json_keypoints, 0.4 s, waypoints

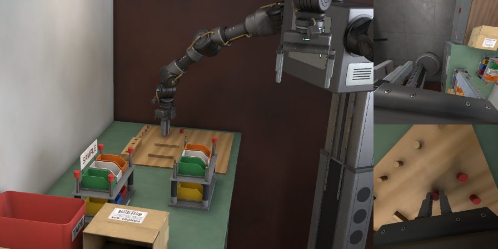R 384 -692 28, 0 0 -100, -81 -59 0, 17. L 400 369 545, 0 0 -100, 76 -65 0, 110. Base. Camera 1140 1409 840, -36 -87 -33, -93 37 4
{"right": {"points": [384.6, -692.7, 148.1, 399.5, -681.1, 28.1, 369.3, -703.2, 28.0]}, "left": {"points": [401.0, 369.4, 665.3, 450.1, 327.4, 545.1, 350.9, 411.5, 545.5]}, "base": [0.0, 0.0, 0.000]}

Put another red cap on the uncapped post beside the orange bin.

{"right": {"points": [403.2, -568.8, 212.9, 410.3, -561.3, 92.9, 396.3, -575.6, 92.9]}, "left": {"points": [400.8, 369.5, 665.4, 449.9, 327.5, 545.2, 350.8, 411.6, 545.5]}}
